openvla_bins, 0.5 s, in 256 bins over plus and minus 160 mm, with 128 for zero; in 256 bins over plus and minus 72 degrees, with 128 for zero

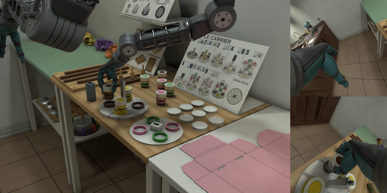R -155 -37 1225, 2 92 40, -82 -22 54, 40, tips 15 18 124, 24 73 126, 7 73 125, -10 42 56. L -459 -134 988, 1 92 40, 87 19 -46, 96, tips 15 12 123, 21 -106 124, 4 -106 125, -13 -107 122. Base. Camera 551, -1 -92 -40

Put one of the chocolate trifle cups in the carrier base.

129 136 130 128 128 128 67 128 128 128 128 128 128 128 128 128 128 128 128 128 128 128 128 128 128 255 128 128 128 128 128 128 128 128 128 128 128 128 128 128 128
